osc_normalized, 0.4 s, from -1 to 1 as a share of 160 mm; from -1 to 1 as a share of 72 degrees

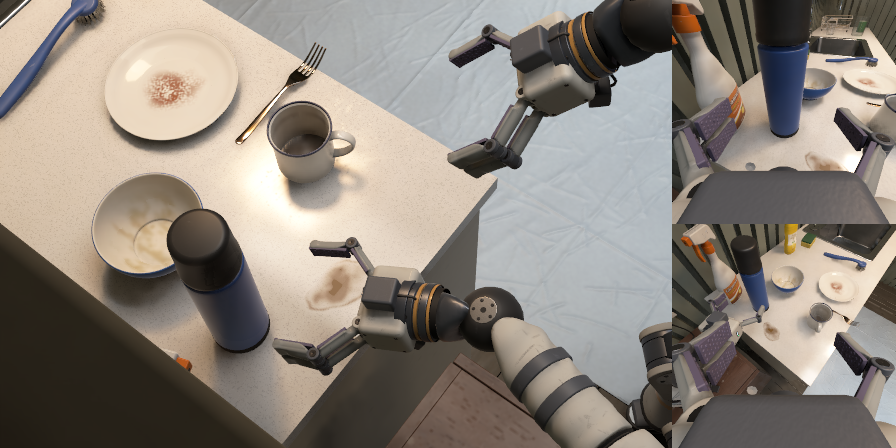R 447 -100 314, 78 -9 -62, -11 -99 1, 120. L 650 6 141, 90 -35 -25, -37 -93 -1, 120. Camera 553 485 1204, 3 -47 -88, -99 11 -10

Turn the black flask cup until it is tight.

done
